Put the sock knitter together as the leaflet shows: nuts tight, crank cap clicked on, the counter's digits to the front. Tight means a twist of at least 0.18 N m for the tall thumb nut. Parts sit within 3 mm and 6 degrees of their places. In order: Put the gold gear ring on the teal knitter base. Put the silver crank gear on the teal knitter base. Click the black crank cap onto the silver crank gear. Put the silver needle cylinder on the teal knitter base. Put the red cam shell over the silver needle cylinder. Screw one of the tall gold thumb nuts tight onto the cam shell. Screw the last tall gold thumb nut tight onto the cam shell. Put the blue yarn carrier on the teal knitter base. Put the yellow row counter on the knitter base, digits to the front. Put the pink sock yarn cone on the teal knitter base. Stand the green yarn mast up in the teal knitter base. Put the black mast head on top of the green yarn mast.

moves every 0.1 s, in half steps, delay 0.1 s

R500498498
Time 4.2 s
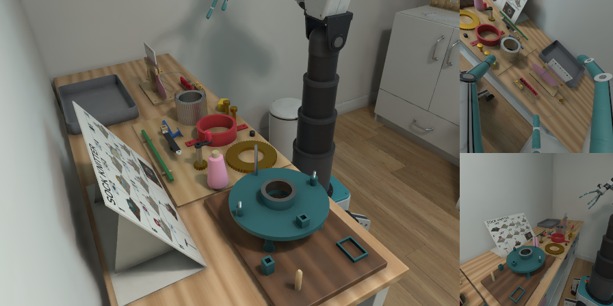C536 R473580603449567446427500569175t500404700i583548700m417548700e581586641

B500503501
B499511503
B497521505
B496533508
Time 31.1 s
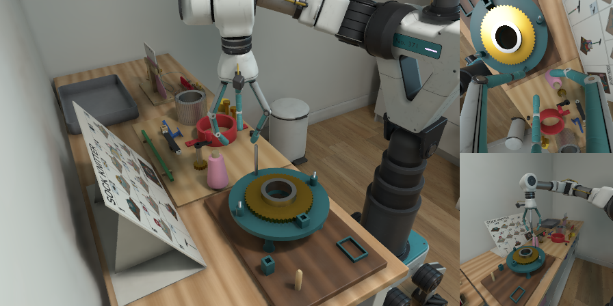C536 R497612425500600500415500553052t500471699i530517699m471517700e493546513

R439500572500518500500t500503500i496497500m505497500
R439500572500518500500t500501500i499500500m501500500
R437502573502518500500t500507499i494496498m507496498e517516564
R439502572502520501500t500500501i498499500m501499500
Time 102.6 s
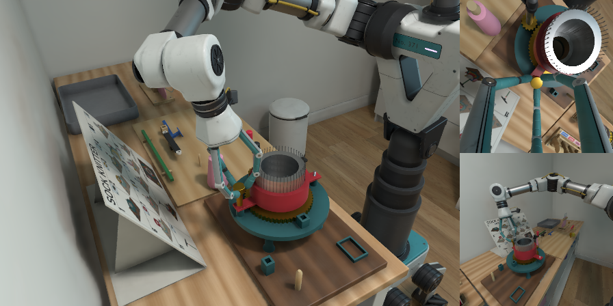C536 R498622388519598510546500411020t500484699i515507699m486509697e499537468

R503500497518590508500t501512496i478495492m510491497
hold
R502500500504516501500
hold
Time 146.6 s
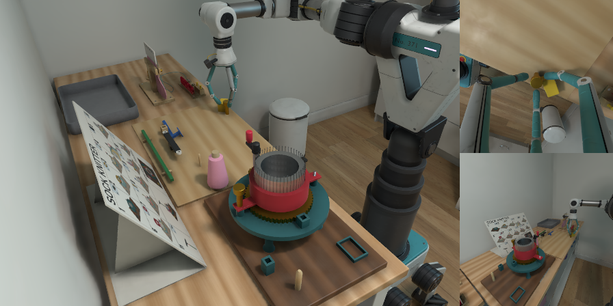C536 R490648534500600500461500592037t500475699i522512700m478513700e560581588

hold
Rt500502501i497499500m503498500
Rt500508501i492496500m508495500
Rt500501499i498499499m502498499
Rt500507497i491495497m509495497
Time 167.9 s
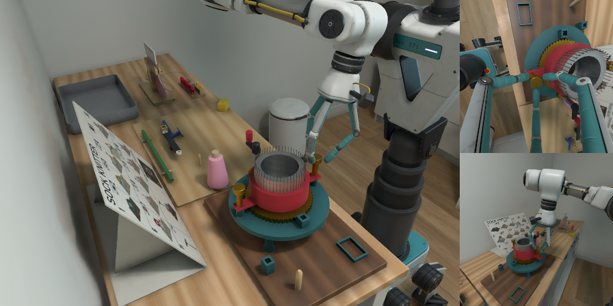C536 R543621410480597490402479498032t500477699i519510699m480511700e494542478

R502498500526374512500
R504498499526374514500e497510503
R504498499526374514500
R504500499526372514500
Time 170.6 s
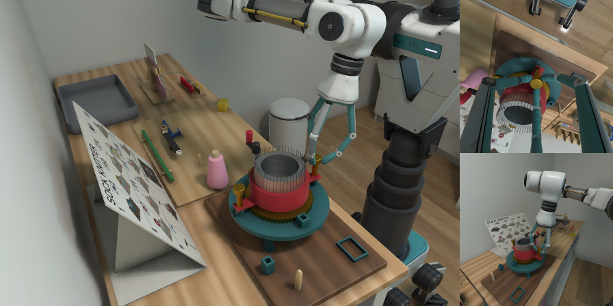C536 R543622410479597490520494402021t500484699i515508699m485509699e493546477

R504498499474626486500
R503498497474626486500e502492508
R503498497474626486500t500507498i487494495m510491495
R503498497472628488500t500508498i486494495m511490495
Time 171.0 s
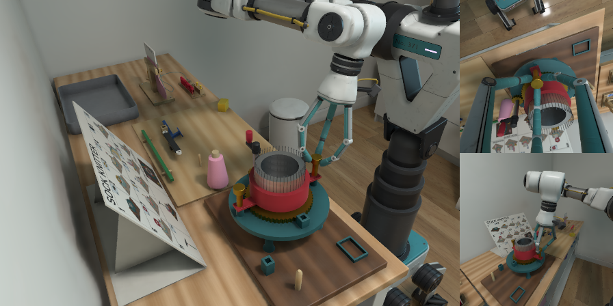C536 R543622411480597490448481417021t500484698i515508699m486510699e493545477

R501498498472628488500
R501498498472628488500t500508498i487495495
R501498498474628488500i486495495e500494508
R502500500474628488500t500510497i484494494m513489495
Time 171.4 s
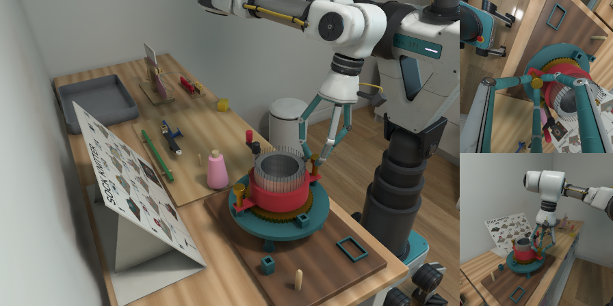C536 R543622410480597490405478479021t500484698i515508699m486509699e494544477

R502500500474628488500t500511497i483493493m514488494e500490510
R502500500472626488500t500510497i484494494m512489495
R502498500472626488500t500508498i487495495m509491497
R502498500472626488500i485495495m509491497e503488512
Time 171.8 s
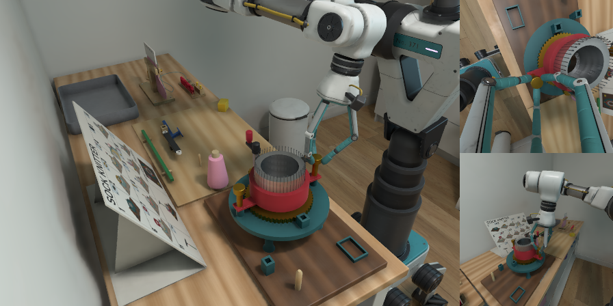C536 R543622410480598490416488553021t500483699i515508699m486509698e494542478

R502498500472628488500i486496495m508492497
R502500500472628488500
R504500499472628486500e501490514
R502500500474628486500i487495495
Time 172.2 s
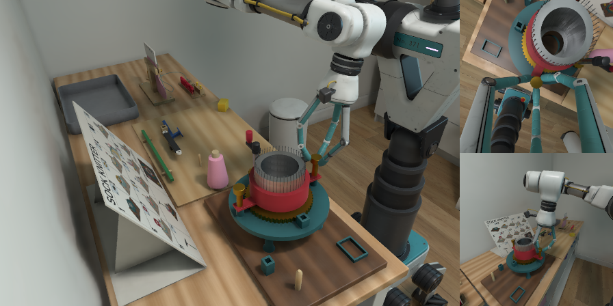C536 R543622410480598490476505597021t500483699i515508699m486508698e495540479

R502498500474628488500
R504498499474628488500t500511497i485494495m512492497
R504498499472626488500t500513496i484493494m514492496e504486509
R504500499472626488500t500509497i489495496m510494498
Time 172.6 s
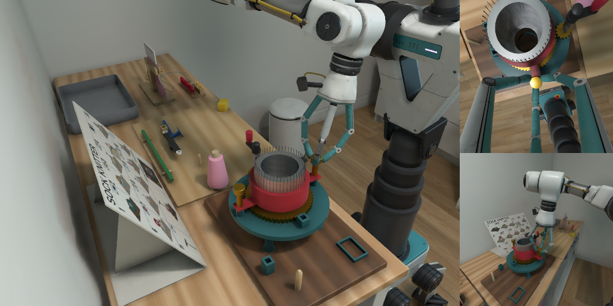C536 R543622410481598490549519585020t500483699i514508699m485507698e495537479

R502500500474628488500
R504500499474628488500m510494497e505486505
R501500498474628486500t500510497
R502500500472626488500t500511497i488494497m513493496
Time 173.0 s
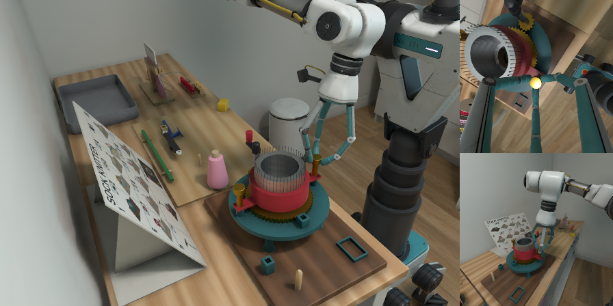C536 R543622410480598490595522524021t500483699i514508698m485507699e497535480

R502500500472628488500t500513496i486493496m514492495e506484509
R504500499474628488500t500514495i485492495m516491494
R503500497479604489500m517490493
R502500500486564493500
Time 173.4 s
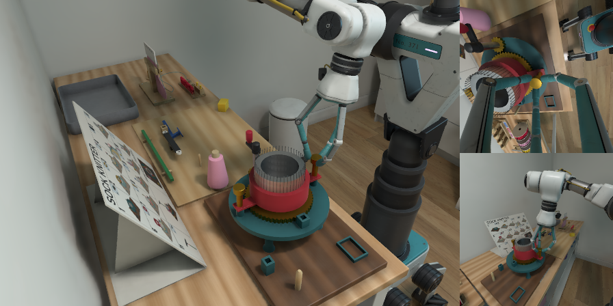C536 R543622410480597490587513452020t500483699i513508697m485508699e498532480

Rt500513496
hold
hold
hold
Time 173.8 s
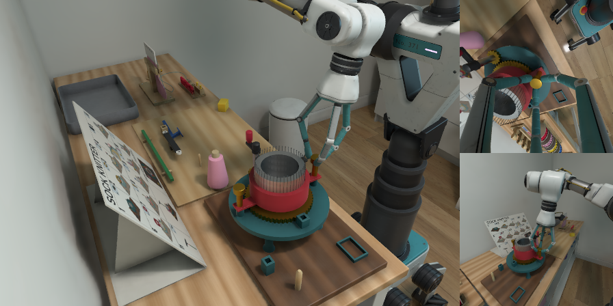C536 R543622410480597489580510441023t500482699i515509698m483508700e498531480

Rt500506498i493495498m509495497
Rt500499500i500500501m501500500
Ri501500500m499500500
Rt500499500i501501500m499501500
Rt500498500i501501500m498501500
R503498497t500498500i501501500
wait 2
R504496499
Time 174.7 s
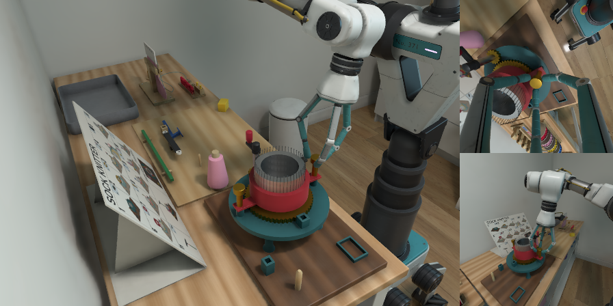C536 R543623410480597489581510442027t500480699i516510698m482509700e498531480

R502494501t500499500i501500500m499501499
R502492501505478503500t500498500i502500501
R502494500514438507500
R504496499521400511500i502501501m500501500e493512504
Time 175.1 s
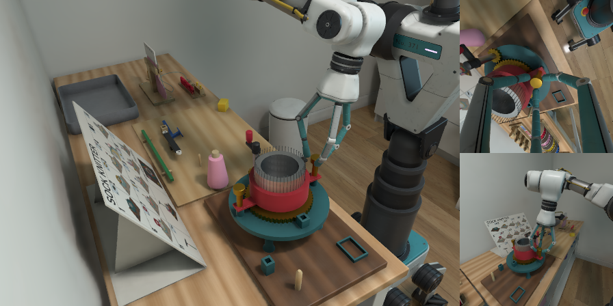C536 R543622410480597489587513453030t500478699i518511699m481510699e498532481

R504498499526380512500
R504498499526374512500
R502498500526374512500
R501500498526374514500e490518502
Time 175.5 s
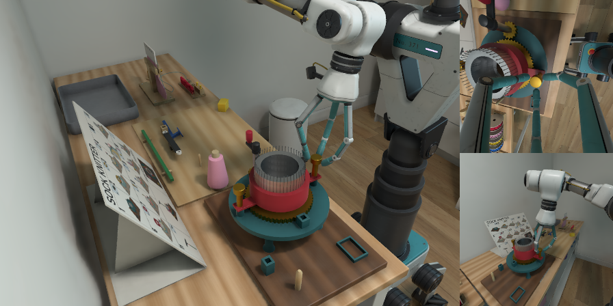C536 R543622410481598490595521524031t500478699i519511699m481511699e496535480

R502500500526372514500
R504498499526372514500
R504498499526372514500
R502498500526374512500e493514506
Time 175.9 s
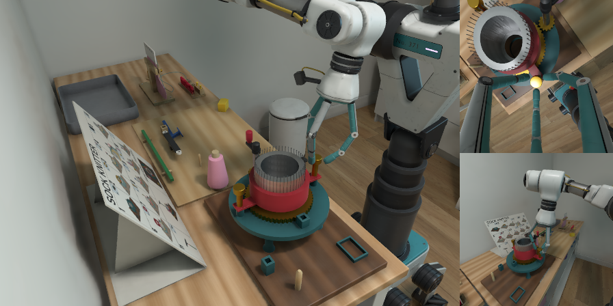C536 R543622410480598490549518585031t500478699i519511699m481511699e495538479

R504498499526374512500
R504498499526372512500
R502498500526372514500
R502498500526372514500e494516501
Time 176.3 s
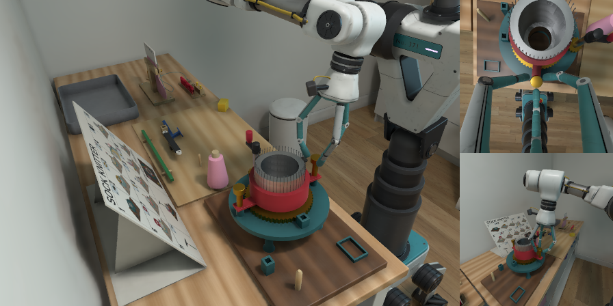C536 R543622410481598490476505597031t500478699i519511699m481511699e495540479

R502498500526372514500
R504498499526372512500
R504500499526374512500e494514501
R501500498526374512500
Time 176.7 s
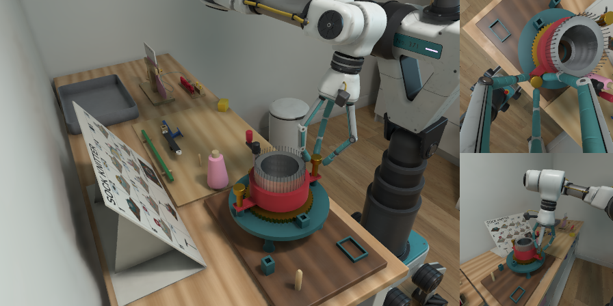C536 R543622410480598490416488553031t500478699i519511699m481511699e494542478

R502498500526372514500
R504498499526372514500
R504498499526372514500e497510503
R504498499526374512500
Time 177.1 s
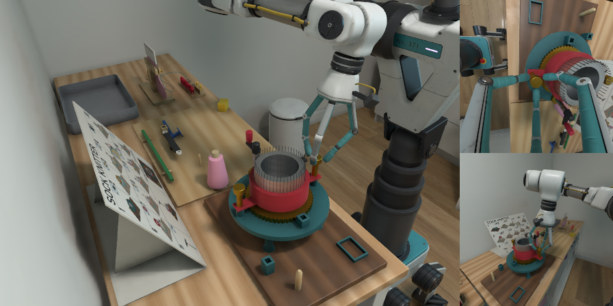C536 R543622410480597490405478479031t500478699i519511699m481511699e493544477

R504498499526374512500
R502498500526372514500
R502498500526372514500e497508505
R502498500526372514500
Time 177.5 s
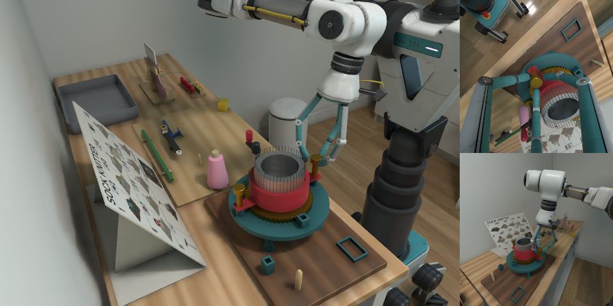C536 R543622410480597489448480417031t500478699i519511699m481511699e493546477

R504498501528374514500
R502498500526374514500
R504498499526372514500e497510505
R504500499521394511500
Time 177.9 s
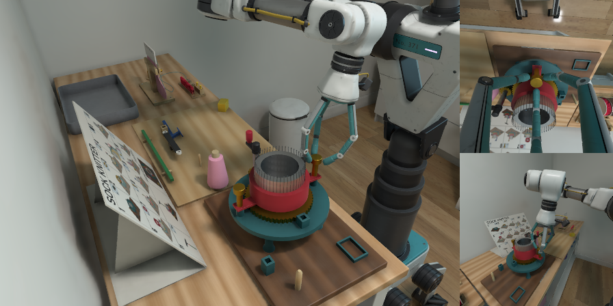C536 R543622410480597489521494402031t500478699i519511699m481511699e492548477

R504504499514436507500
R502506500
hold
R502500500500498500500
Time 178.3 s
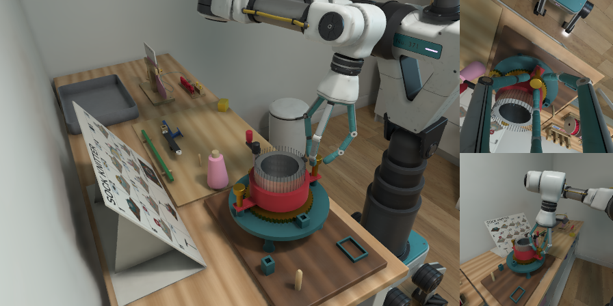C536 R543623410480597489548500412031t500478699i519511699m481511699e492548477

hold
hold
hold
Rt500504500i496498500m504498500
Rt500509500i492495500
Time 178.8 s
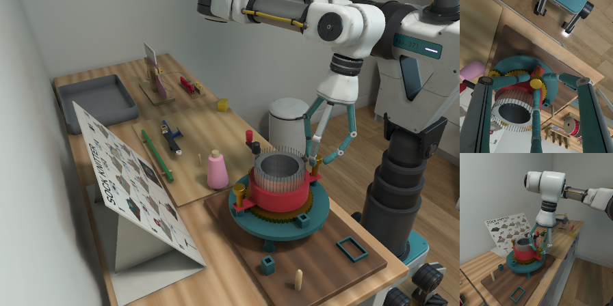C536 R543623410480597489548500412030t500479699i518511699m482511699e492548478

Rt500504500i497498500m504498500
Rt500499500i501500500m504498500
Rt500503499i496497499m504497499
Rt500509497i489493496m509494496
Rt500511497i486492495m512493495
hold
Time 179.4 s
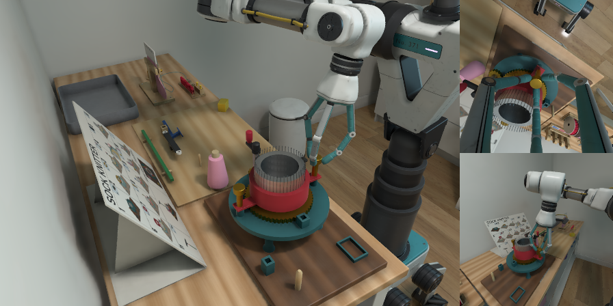C536 R543623410480597489548500412021t500483699i515509699m485509699e492548478

R504498499496522499500
R504498499488564495500i488493496
R504498499481600490500
R504498499476620487500e498496509
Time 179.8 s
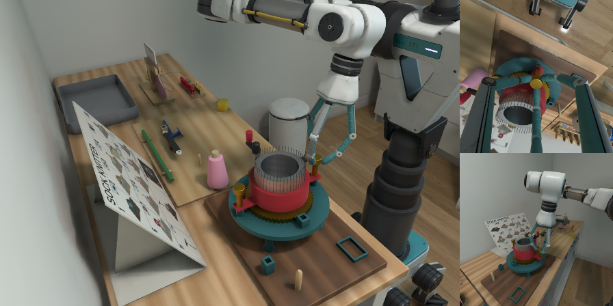C536 R543623410480597490521494402021t500483699i515508699m486509699e492548477

R504498499474626488500
R504498499472628488500i487494496m511492496
R504498499472628488500e500494508
R503498497472626486500
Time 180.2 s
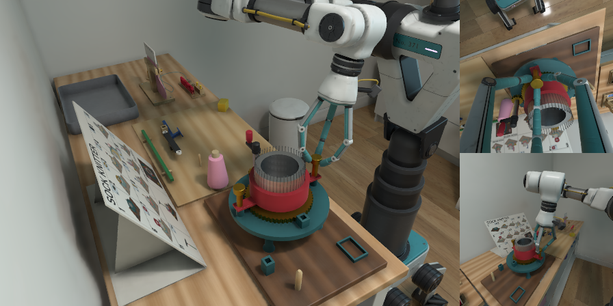C536 R543623411479597490448481417021t500484698i515508700m486510699e493547477

R501498498472626486500t500508498i486495495m511491495e503490512
R501498498472628486500
R501498498474628488500i485495495m511490495
R502500500474628488500i486495495m510491496
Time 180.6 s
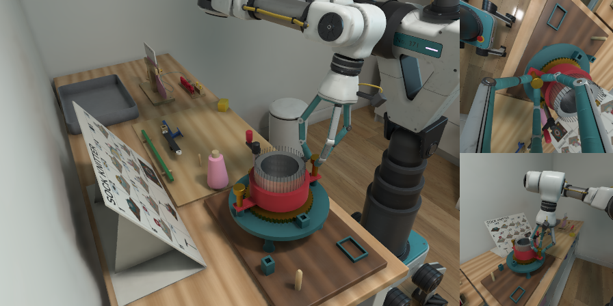C536 R543623410480598490405478479021t500484698i515509700m486509699e493545478

R502500500474628488500
R502500500472628488500e501488512
R502498500472628488500
R502498500472626488500
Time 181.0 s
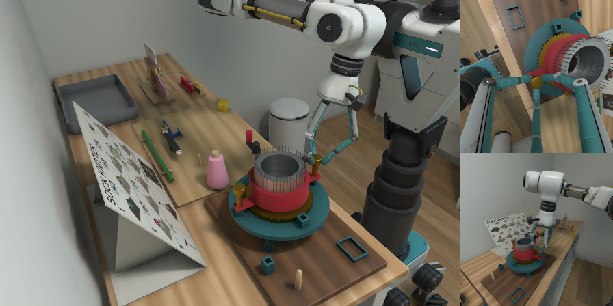C536 R543623410480598490416488553021t500483699i515508700m486509698e494543478

R502498500474626488500t500510497i484495494m511491496
R502500500474628488500t500509498i485496495m509492497e500490510
R504500499474628488500
R504500499472628488500t500509497
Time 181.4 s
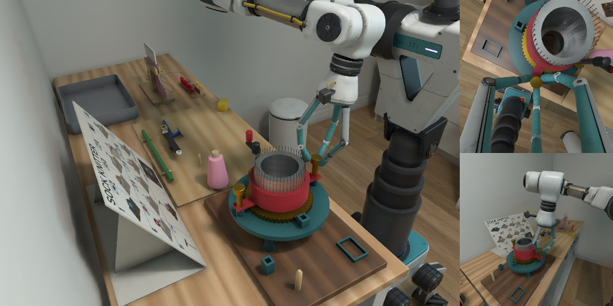C536 R543623410480598491476505597021t500483699i515508699m486508698e494541478

R504500499472628488500e502488510
R502500500472628488500
R502498500472628488500t500512496i483495494m511491497
R502500500474628488500t500514496i482494494m513490496
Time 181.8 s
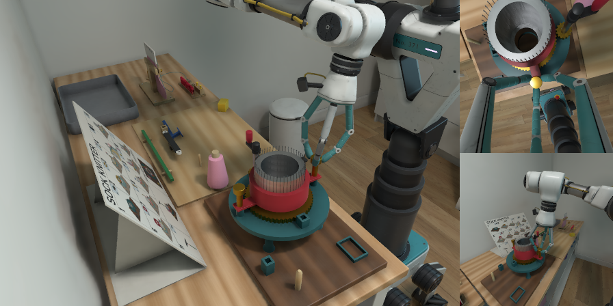C536 R543623410480597490549519585021t500483699i514509699m485508698e495539479

R504500499474626486500t500514495i482493493m515490495e503488512
R504500499472626486500i483493494
R503498497472628488500t500514495i484493494
R503498497474628488500i484493495m516491494
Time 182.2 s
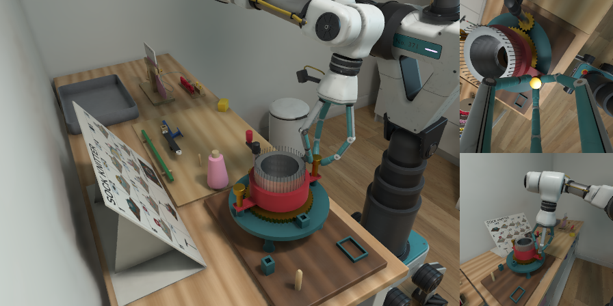C536 R543623411480597489595522524020t500483699i512509698m484508699e496537480

R503498497474628488500
R503500497472628488500e504486507
R503500497477604491500i485492495m517490493
R503498497486564495500
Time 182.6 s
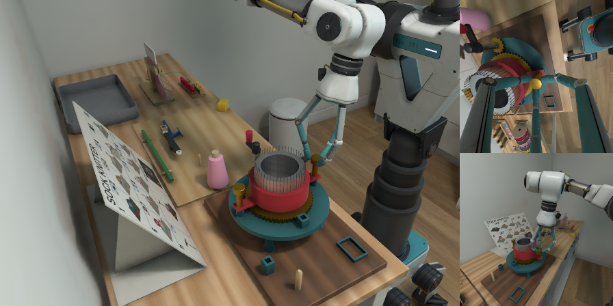C536 R543623411480597490587513452020t500484699i512509698m484508699e497534480

R501500498493528497500
Ri486492496m518490493
hold
hold
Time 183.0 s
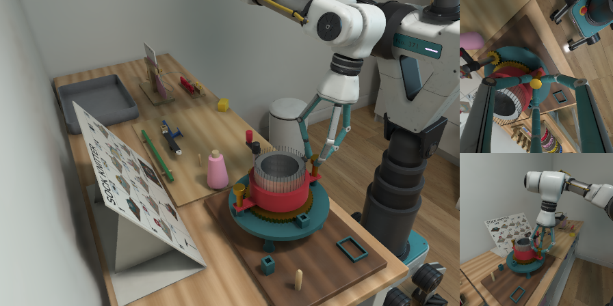C536 R543623411480597490580510441022t500483699i514510698m483509700e497534480

Rt500507498i493496498m509495497
Rt500501500i499500500m499500500
Rt500499500i501500500
Rt500498500i501501500m498501500
Rt500498500i501501500
Rt500498500i501501500m498501500
R504498499
hold
R504496499
R504494499m499501500
R502492500505476503500t500499500i502500501
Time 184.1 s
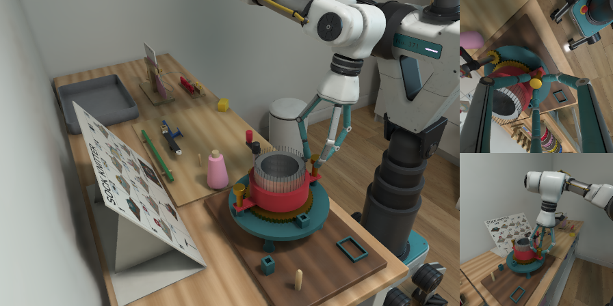C536 R543623410480597489580510441028t500480699i516511698m481510700e497534480

R502494500514436507500t500498500m500501500
R502496500521400511500i503500501
R502498500526380512500e495514503
R504498499526374512500
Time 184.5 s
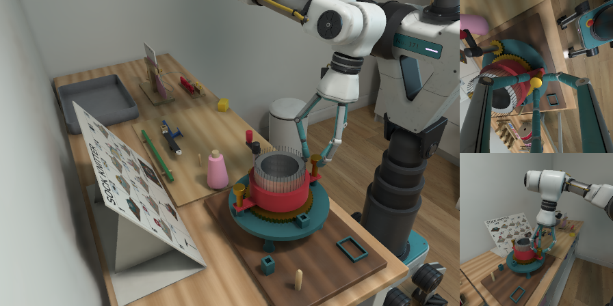C536 R543622410480597489596517477031t500478699i518511699m481511700e496536480

R504498499526374512500
R502498500526372514500
R502500500526372514500
R502498500526372514500e496514501
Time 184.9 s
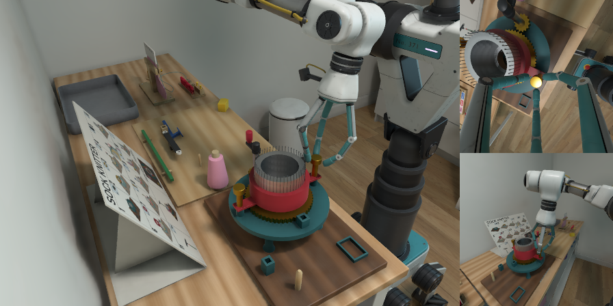C536 R543622410480598490583522551031t500478699i519511699m481511700e495539479

R504498499526374514500
R502498500526374514500
R504498499526372512500
R502498500526372512500e495516505
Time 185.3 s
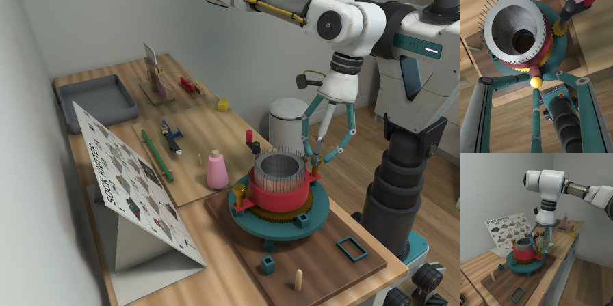C536 R543622410480598490523514596031t500478699i519511699m481511700e494541479

R502498500526372512500
R502498500526372514500
R504500499526372514500
R504498499526372514500e496512501
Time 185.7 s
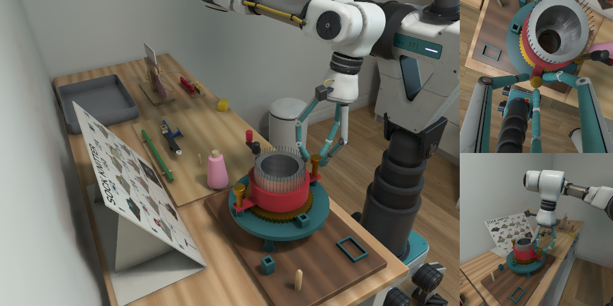C536 R543622410480598490449498586031t500478699i519511699m481511700e494543478

R504498499526372514500
R504498499526372514500
R504500499526372512500e496510507
R502500500526374512500
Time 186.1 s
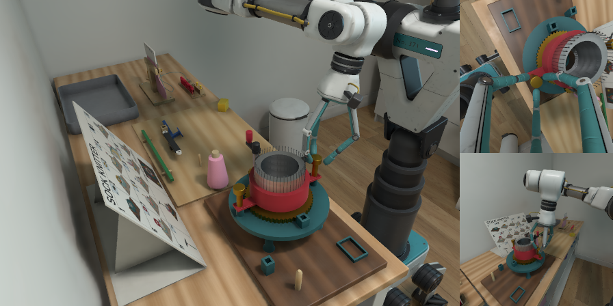C536 R543622410480597490405483526031t500478699i519511699m481511700e493545478

R502498500526374514500
R502498500526372514500
R504498499526372514500
R504498499528372514500
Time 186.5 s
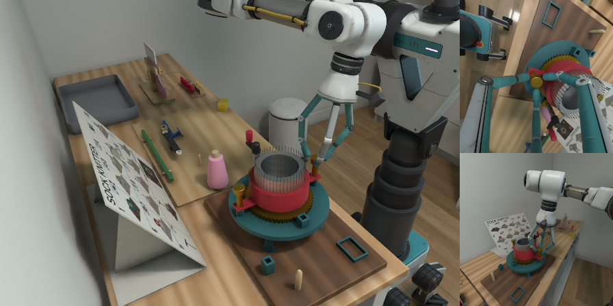C536 R543622410480597490416477451031t500478699i519511699m481511700e493546477

R504498499528372514500e497508503
R504498499528372514500
R502498500526372512500
R502498500526374512500
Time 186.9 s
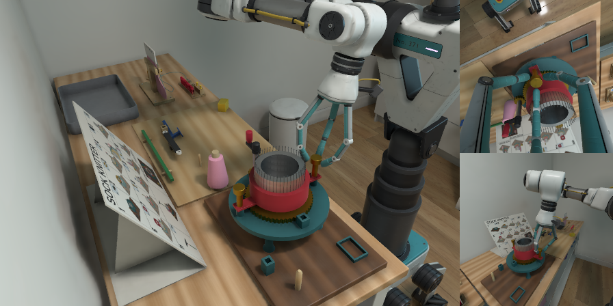C536 R543622410480597490475485404031t500478699i519511699m481511700e493548477

R502498500526374512500e496508509
R504500499521396511500
R504504499514434509500
R504506499
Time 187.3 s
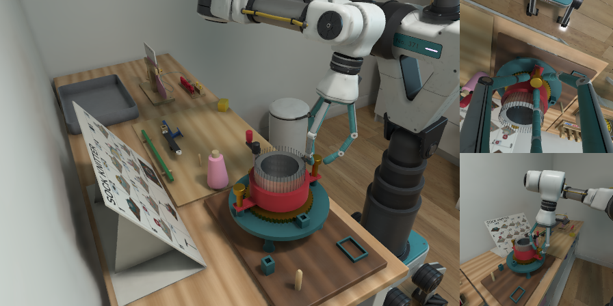C536 R543622410480597489543499410031t500478699i519511699m481511700e492549477

hold
R502500500500500500500
hold
hold
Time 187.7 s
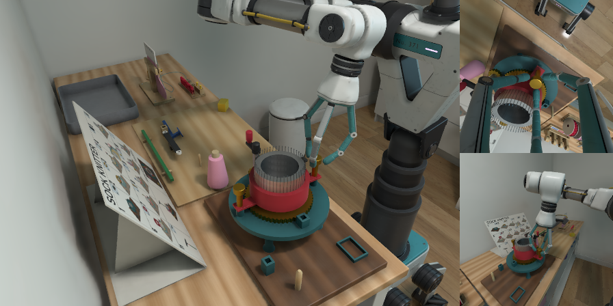C536 R543623410480597490549501413031t500478699i519511699m481511700e492549477

hold
Rt500505500i496498500m505497499
Rt500509500
Rt500504500m505497500
